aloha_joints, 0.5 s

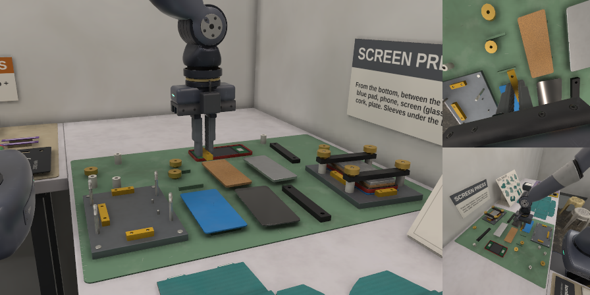R joints -5 37 97 0 46 -86, 479 34 86, 1 0 -100, 100 1 1, 11. Torso joints 523. Base. Camera 236 -635 320, 37 88 -31, 92 -38 1
[-0.080, 0.650, 1.686, -0.004, 0.798, -1.500, 0.10, 0.523, 0.000, 0.000, 0.000]

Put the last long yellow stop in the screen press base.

[0.086, 0.476, 2.016, -0.005, 0.645, -1.645, 0.07, 0.523, 0.000, 0.000, 0.000]
